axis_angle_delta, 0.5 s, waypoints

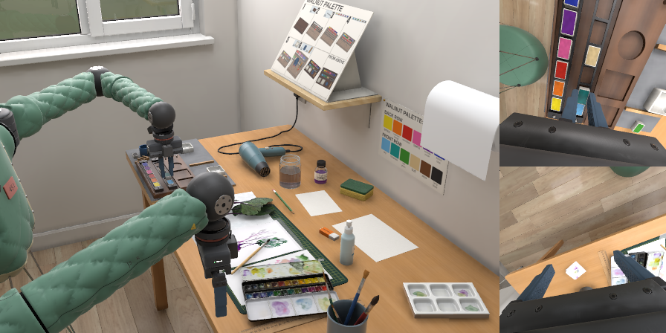R 608 -608 190, 0 0 -100, 0 100 0, 110. L 590 226 56, 0 0 -100, 99 16 0, 18. Base. Camera 483 -1450 857, 21 88 -43, 97 -24 -2

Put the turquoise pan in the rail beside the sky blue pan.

right position: 0.0 0.0 0.0
left position: 0.0 0.1 -0.5; gripper: 0.0
